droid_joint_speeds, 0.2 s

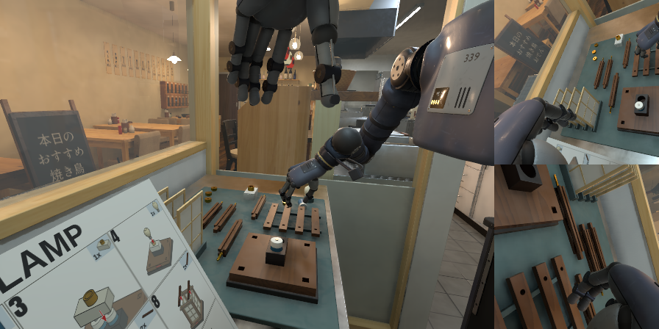R joints 6 40 -48 138 -9 -97 32, 362 -203 93, 5 -41 -91, 97 23 -5, 36, tips 15 21 124, 24 72 126, 6 72 125, -10 40 66, -21 39 60. L joints 62 59 -31 116 98 -90 -9, 451 230 387, 0 0 -100, -50 87 0, 96, tips 15 12 123, 21 -106 124, 4 -106 125, -13 -107 122, -28 -104 102. Torso joints 765. Base. Camera 482 520 380, 4 -97 -24, -100 -5 2

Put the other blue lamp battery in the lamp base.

[-0.41, 0.48, 0.09, 0.08, -0.42, -0.01, 0.36, 0.62, 0.000, 0.000, 0.000, 0.000, 0.000, 0.000, 0.000, 0.000, 0.000, 0.000, 0.000, 0.000, 0.000, 0.000, 0.000, 0.00, 0.00, 0.00, 0.01, 0.00, 0.00, 0.01, 0.00, 0.000, 0.000, 0.000, 0.000, 0.000, 0.000, 0.000, 0.000, 0.000, 0.000, 0.000, 0.000, 0.000, 0.000, 0.000, 0.001, 0.000, 0.000, 0.00]
